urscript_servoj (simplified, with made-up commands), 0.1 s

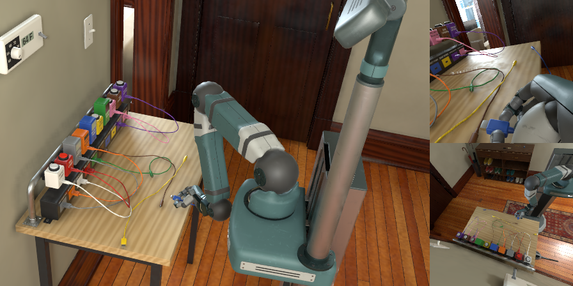R joints 50 77 131 -90 67, 354 -292 38, 81 -10 -58, -13 -99 0, 5, tips 18 33 106, 18 61 108, 6 44 64. Torso joints 769. Base. Camera 161 1098 1216, 5 -83 -55, -98 -13 11
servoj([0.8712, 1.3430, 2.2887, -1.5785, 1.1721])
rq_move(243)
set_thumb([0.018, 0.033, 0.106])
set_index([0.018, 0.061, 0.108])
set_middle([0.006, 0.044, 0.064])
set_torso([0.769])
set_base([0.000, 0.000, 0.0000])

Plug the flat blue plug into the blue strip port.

servoj([0.8254, 1.1732, 2.3692, -1.4845, 1.1627])
rq_move(255)
set_thumb([0.018, 0.038, 0.104])
set_index([0.019, 0.056, 0.106])
set_middle([0.006, 0.044, 0.063])
set_base([0.000, 0.000, 0.0001])
